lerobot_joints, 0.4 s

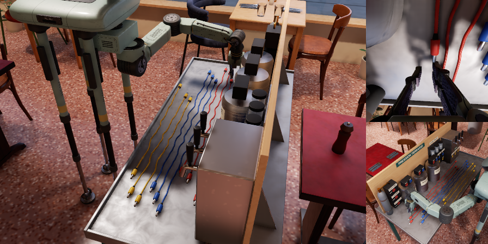R joints -82 102 94 93 -89 -87 -103, 676 371 23, 2 22 -98, -100 -5 -3, 25. Torso joints 570. Base. Camera 880 -1229 922, -24 75 -62, 95 31 0
{"j1.pos": -81.9, "j2.pos": 102.2, "j3.pos": 93.9, "j4.pos": 92.5, "j5.pos": -89.3, "j6.pos": -86.8, "j7.pos": -103.5, "grip.pos": 21, "t1.pos": 570.3, "forward.pos": 0.0, "left.pos": 0.0, "turn_left.pos": 0.0}

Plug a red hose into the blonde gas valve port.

{"j1.pos": -82.2, "j2.pos": 102.3, "j3.pos": 93.8, "j4.pos": 93.0, "j5.pos": -89.3, "j6.pos": -86.8, "j7.pos": -103.7, "grip.pos": 21, "t1.pos": 570.3, "forward.pos": 0.0, "left.pos": -0.1, "turn_left.pos": 0.0}
